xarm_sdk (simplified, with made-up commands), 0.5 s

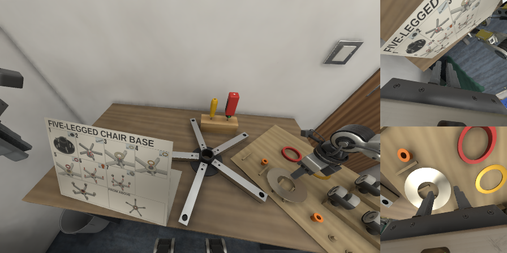R 327 -416 63, 0 0 -100, 38 -93 0, 49. L 269 360 300, 0 -1 -100, -89 -46 0, 14. Base. Head 0 46. Camera 121 0 528, 69 0 -72, 0 -100 0
right.set_servo_cartesian([327.3, -416.0, 63.0, -179.9, -0.3, 22.3])
right.set_gripper_position(375)
left.set_servo_cartesian([268.7, 360.3, 300.4, 179.8, -0.3, -62.8])
left.set_gripper_position(108)
base.move(0.0, 0.0, 0.0)
head.move(0.1, 46.0)

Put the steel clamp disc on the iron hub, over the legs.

right.set_servo_cartesian([323.4, -422.0, 62.0, -179.7, 0.2, 19.3])
base.move(-0.1, -0.1, 0.0)
